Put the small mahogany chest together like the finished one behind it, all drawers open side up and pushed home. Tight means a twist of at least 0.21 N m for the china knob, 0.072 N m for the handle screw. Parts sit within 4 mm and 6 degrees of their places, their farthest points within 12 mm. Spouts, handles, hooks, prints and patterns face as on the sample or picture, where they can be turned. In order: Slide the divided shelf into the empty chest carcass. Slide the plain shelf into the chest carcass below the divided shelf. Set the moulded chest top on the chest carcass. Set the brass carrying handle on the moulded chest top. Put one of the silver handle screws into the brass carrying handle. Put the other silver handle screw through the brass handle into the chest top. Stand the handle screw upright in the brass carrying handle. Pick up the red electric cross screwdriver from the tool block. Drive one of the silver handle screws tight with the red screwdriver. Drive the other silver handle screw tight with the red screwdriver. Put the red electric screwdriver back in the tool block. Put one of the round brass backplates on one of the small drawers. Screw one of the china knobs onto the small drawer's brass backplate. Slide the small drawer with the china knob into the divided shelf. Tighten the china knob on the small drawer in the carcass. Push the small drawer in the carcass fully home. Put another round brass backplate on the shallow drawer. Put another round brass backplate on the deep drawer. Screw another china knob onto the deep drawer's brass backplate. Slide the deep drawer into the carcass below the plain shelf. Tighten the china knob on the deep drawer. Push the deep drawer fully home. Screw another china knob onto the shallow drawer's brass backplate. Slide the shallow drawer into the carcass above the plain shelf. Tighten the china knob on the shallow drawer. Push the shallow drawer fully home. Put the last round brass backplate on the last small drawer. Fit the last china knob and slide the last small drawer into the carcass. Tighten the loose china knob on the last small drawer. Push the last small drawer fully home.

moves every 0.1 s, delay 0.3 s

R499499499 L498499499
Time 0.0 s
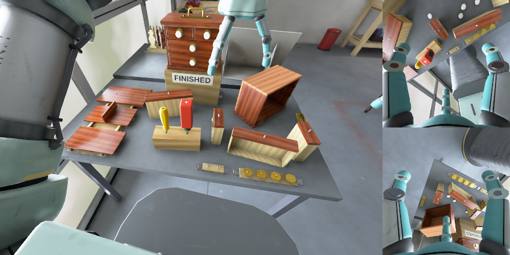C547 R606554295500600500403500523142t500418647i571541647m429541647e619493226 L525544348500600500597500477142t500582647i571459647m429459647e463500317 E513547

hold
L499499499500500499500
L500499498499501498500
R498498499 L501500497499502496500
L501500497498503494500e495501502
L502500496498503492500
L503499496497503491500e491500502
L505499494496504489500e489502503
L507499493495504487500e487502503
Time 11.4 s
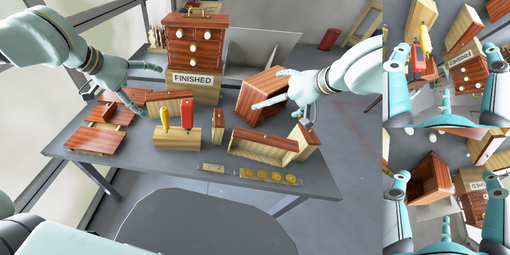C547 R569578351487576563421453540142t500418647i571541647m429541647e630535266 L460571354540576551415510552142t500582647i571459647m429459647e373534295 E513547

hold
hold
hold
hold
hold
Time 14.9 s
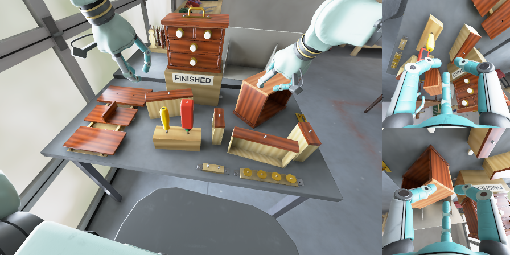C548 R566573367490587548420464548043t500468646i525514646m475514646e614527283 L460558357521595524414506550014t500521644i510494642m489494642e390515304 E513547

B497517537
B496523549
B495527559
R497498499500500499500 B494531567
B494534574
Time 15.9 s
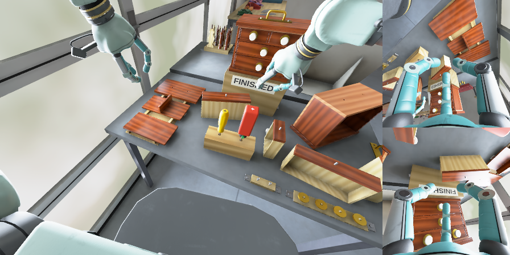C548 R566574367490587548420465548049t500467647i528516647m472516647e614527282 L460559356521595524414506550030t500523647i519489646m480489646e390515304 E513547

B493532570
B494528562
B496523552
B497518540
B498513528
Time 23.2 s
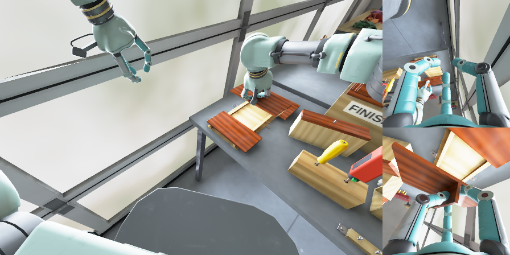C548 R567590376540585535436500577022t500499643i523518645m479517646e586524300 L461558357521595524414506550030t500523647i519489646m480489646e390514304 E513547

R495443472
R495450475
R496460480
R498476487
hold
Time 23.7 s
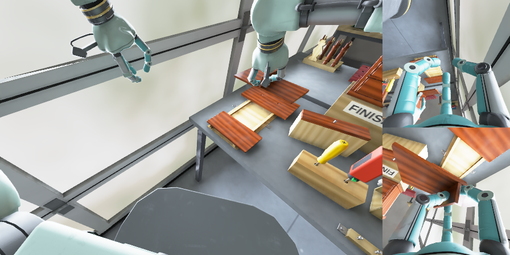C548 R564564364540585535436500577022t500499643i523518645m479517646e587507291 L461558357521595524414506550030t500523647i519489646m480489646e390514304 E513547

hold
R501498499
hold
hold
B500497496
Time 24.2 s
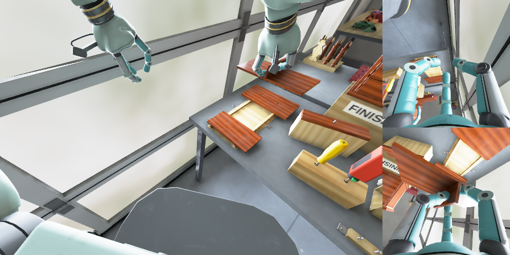C548 R563558361540585534436500577022t500499643i523518645m479517646e586503288 L461558357521595524414506550030t500523647i520489646m480489646e390514304 E513547

B499489486
B498477470
B496465454
B495454440
B493447431
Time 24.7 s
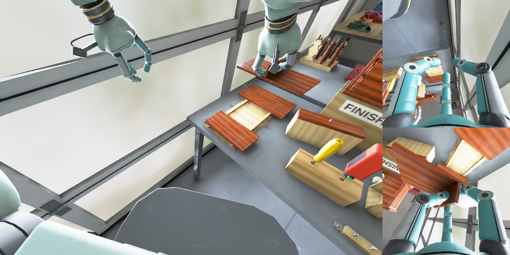C548 R564558361541585534436501577022t500499643i523518645m479517646e589503287 L461559357521595524414507550030t500523647i520489646m480489646e393514304 E513547

B492443426
B492443425
B493446428
B493452435
B494459445
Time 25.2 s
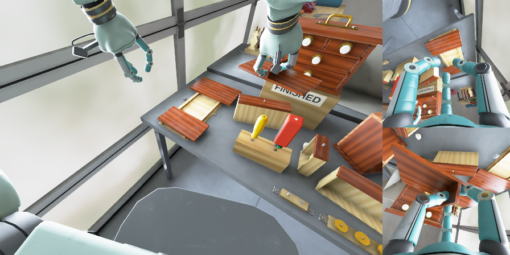C548 R563558361540585534436500577022t500499643i523518645m479517646e586503287 L461558356520595524414506550030t500523647i520489646m480489646e389514304 E513547

B496469459
R496498499500500499500 B499482475
B501492488
B503490487
B507480474
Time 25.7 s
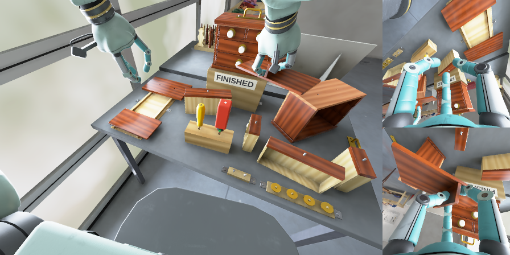C547 R562558361540585534436499577022t500499643i523518645m479517646e584503289 L460558357520595524414505550030t500523647i520489646m480489646e388514305 E513547

B511467456
B514455442
B516446432
B517442427
B517443426
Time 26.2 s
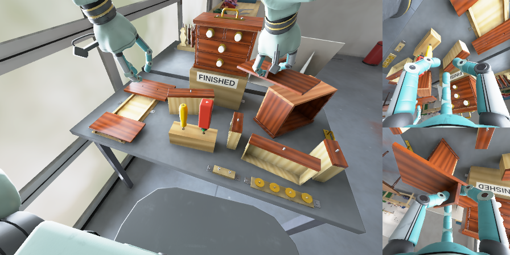C548 R565558361541585534436501577022t500499643i523518645m479517646e585504289 L463558357521595524414506550030t500523647i520489646m480489646e389514302 E513547

B516447430
B514454438
R497497498 B511462450
B508473464
B505486481
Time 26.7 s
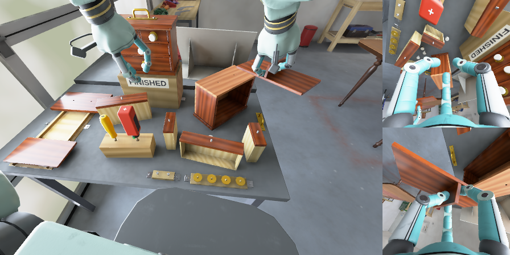C548 R563558361541585534436500577022t500499643i523518645m479517646e585503288 L460558356520595524414506550030t500523647i520489646m480489646e389514304 E513547

hold
hold
hold
hold
hold
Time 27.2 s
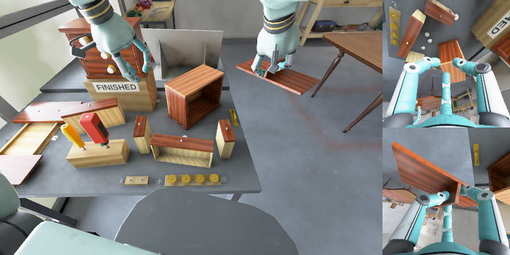C548 R562558361541585534436500577022t500499643i523518645m479517646e585503288 L460558357520595524414506550030t500523647i520489646m480489646e389515304 E513547

hold
hold
hold
hold
hold
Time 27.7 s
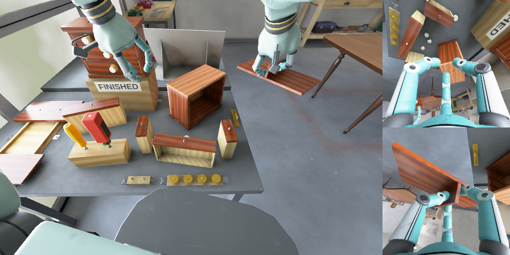C548 R563558361541585534436500577022t500499643i523518645m479517646e586503288 L461558357520595524414506550030t500523647i520489646m480489646e390514304 E513547

hold
hold
R500503499498494501500 L509501506503508502500
R497509501496487502500 L517504515506518504500
R494515502494479503500 L529508528509529507500
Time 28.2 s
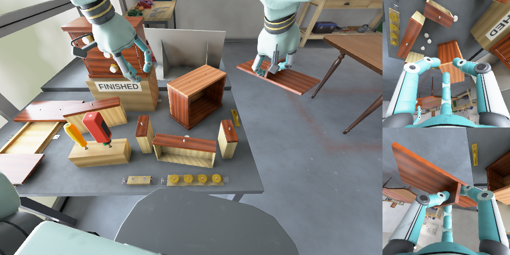C548 R563558361541585534436500577022t500499643i523518645m479517646e586503288 L461558357521595524414506550030t500523647i520489646m480489646e390514304 E513547

R495520503493474504500 L539510538512536509500
R494522503493470505500 L547511545514541510500
R494523502493468505500 L550512548515544511500
R493522501495468505500 L550513549516545512500
R493522501496468504500 L550515549517544513500e553524535
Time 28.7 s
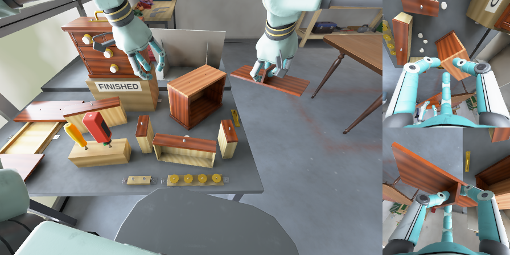C548 R560565363527589536417503555022t500499643i523518645m479517646e594512290 L472562369522594527440491579030t500523647i520489646m480489646e401518315 E513547

R492522501498467504500 L549516549517544513500e555525531
R492522502499467504500 L550517548517543513500
R492522503500467504500 L549520548517543514500
R491521503501467504500 L546523545517541514500
R490521504503467504500 L537526537515535512500
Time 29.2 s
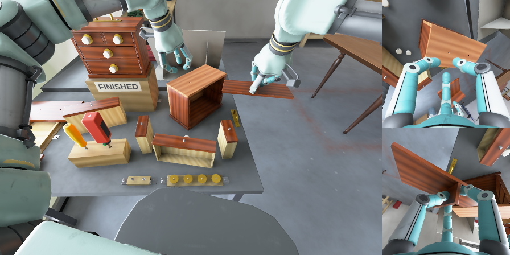C548 R556576364501592538400498506022t500499643i523518645m479517646e603527291 L495569392525591533509464593030t500523647i520489646m480489646e422527329 E513547

R487522505505467505500 L527527527512527509500
R486523506506468504500 L514525515508516505500
R484523507507468504500 L506521506
R481524510508469504500 L500513500
R479524513509470505500
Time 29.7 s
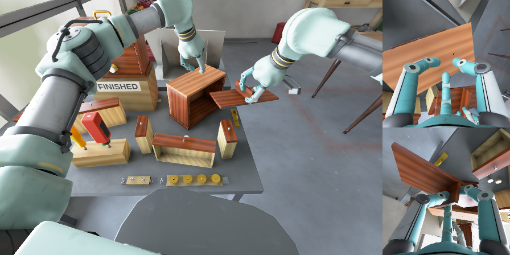C548 R550586367477590537409494460022t500499643i523518645m479517646e608543291 L508581405527589538551454573030t500523647i520489646m480489646e440539335 E513547

R478523514509475504500 L499501498
R480520514508480503500
R486513509506488502500
R492505504503494501500
hold
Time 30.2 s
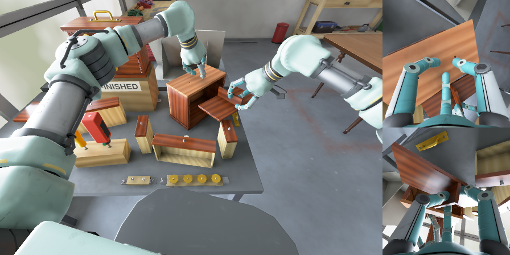C548 R542595372460585535429495430022t500499643i523518645m479517646e606559294 L508583405527588538551453572030t500523647i520489646m480489646e440542336 E513547

hold
hold
hold
hold
hold
R499498499
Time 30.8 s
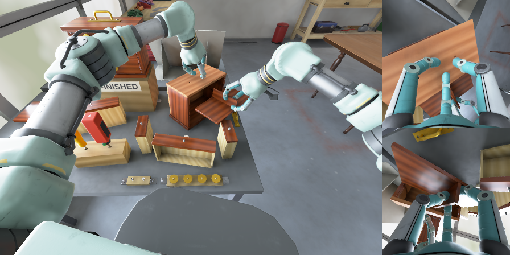C548 R540597373457583535433496426022t500499643i523518645m479517646e604561295 L508583405527588538551453572030t500523647i520489646m480489646e440542336 E513547

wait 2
L500503498
R499498499 L501508497
R495498502500500501500 L501512497
R490498506500500502500 L501512497
R487498510 L501510497
R486499512 Li500497501
R489499511 Lm499496502
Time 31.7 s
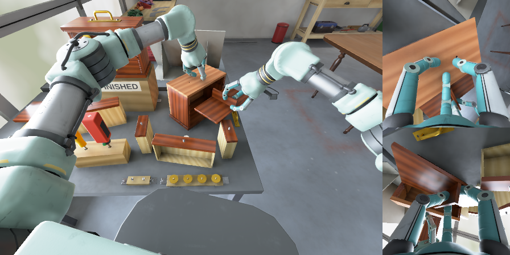C547 R538596375456583535433495426022t500499643i523518645m479517646e603562297 L508586405527588539551452572028t500523647i520492645m481491645e439543336 E513547

R492499508 Li500494502m498494503
R495499505 Lm498493503
R496499504 Li500493503m498492503
R496499504 Li500492503m497491503
R495498505 Li500491503
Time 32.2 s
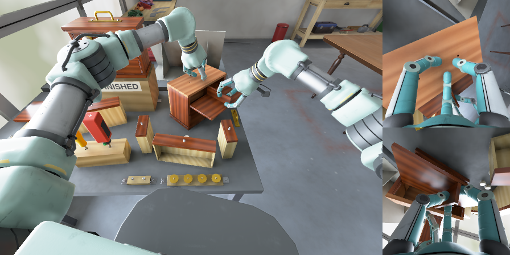C547 R535597379456583535433495426022t500499643i523517645m479517646e598562300 L509586405527588539551452572027t500523647i521493645m482493645e440544336 E513547

R493498505i498494502m499493501 Li500490503m496490504
R492498506i495491502m499489501
R494499505i495489502m498483500 Li500489502m496489503
Ri495486501m500482498 Li500488502m495489503
Ri496484498m502481496 Lm495488503
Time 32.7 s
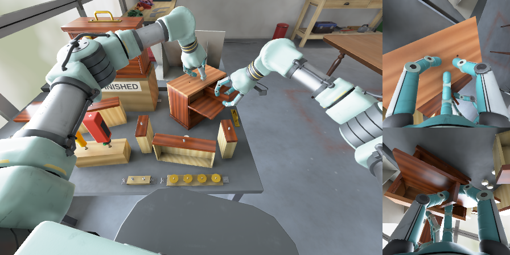C547 R532596381456583534433495426022t500499643i522516647m480520648e595561302 L509586405527588539551452572028t500523647i520492646m482491646e440544336 E513547

Ri496484495m502481495 Li499488502m494488503
Li499488502
R499499499 Li499487502
Lm493488503
Li499487502m493487503
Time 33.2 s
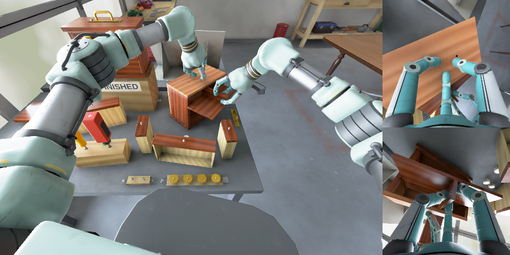C547 R532596382456583534433495426020t500497645i521512649m481518647e593561302 L509585405528588539551452572028t500523647i520491646m482490646e440544336 E513547

R502499497 Li499486502
R506499493
R510499489 Li500486502
R513498487 Lm493487504
R514498486 Li500485502
R513498486 Lm492487504
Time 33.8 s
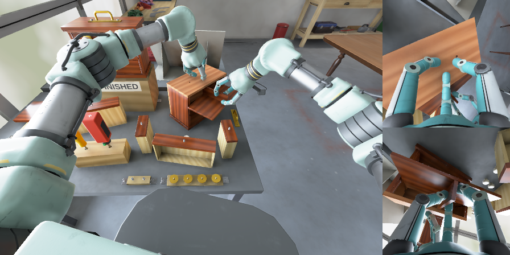C547 R533597380456583535433495426020t500497645i521513649m481517647e596562301 L509585405528588540551452571029t500523647i520490646m481489646e440543336 E513547

R513499485 Lm492486504
R513499486 Li501485502
R511499488
hold
Lm491486503
